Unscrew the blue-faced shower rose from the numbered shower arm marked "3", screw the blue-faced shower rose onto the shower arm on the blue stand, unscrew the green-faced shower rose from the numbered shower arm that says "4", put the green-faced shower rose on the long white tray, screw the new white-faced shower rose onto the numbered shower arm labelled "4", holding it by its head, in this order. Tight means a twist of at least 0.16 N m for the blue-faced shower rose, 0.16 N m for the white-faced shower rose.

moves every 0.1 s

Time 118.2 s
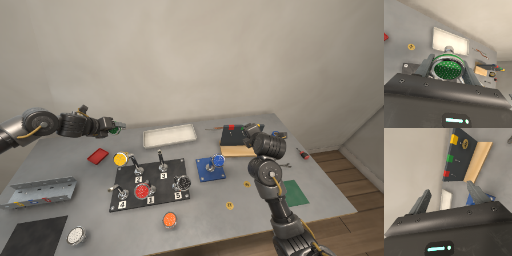C544 R561629373504560580547570446087e574639269 L412630383529571564591458506064e357577287 E503545

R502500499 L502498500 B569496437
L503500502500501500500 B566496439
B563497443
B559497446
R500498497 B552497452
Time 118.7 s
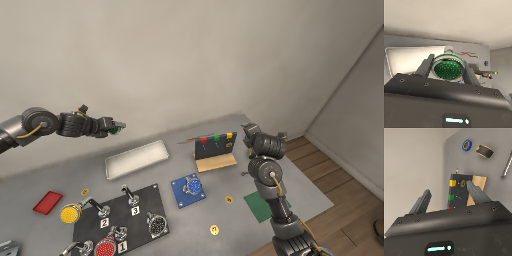C544 R561629373504560580547570446087e572640267 L412630383529571564591458505064e355577281 E503545

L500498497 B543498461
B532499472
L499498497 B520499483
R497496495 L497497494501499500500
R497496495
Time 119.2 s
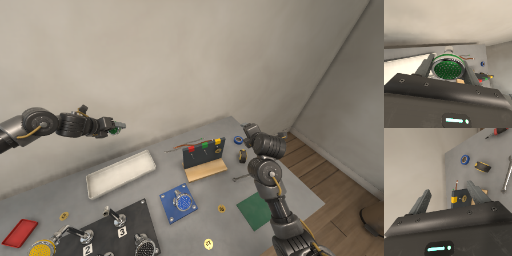C545 R561629373504560580547570446087e573639268 L411630382528571564591458506064e356577286 E503545

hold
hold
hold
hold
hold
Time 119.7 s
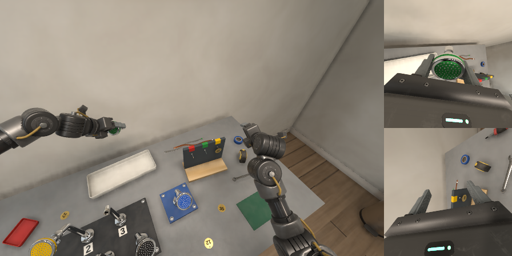C544 R561629373504560580547570446087e574639269 L411630383528571565591458506064e356577286 E503545

hold
hold
L494511493500509509500
L488524489499518518500
L484532485499528527500
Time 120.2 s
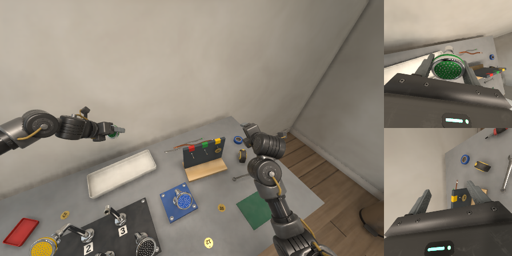C544 R561629374504560580547570446087e574639270 L409634381528574562595468496064e356577287 E503545

L482532484498533530500
L483532482498537531500
L483532482497539530500
L483532482496541528500
L483532482494542526500
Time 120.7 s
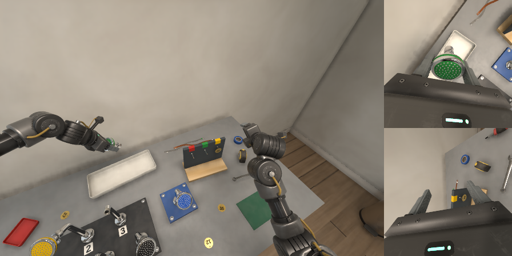C544 R561629374504560580547570446087e574639270 L401649373520588544580511441064e358576290 E503545

L482532482494543525500e509495515
L483532482493543523500
L482531482493545521500
L482531482491545518500
L482530482491546516500
